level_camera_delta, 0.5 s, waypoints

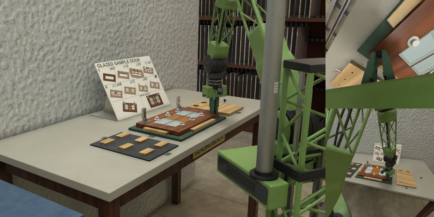R 248 480 1766, 0 100 0, -91 0 -42, 13. Base. Camera 497, 0 25 97, 100 0 0

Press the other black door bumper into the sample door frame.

R499498500500500500511 B500500500
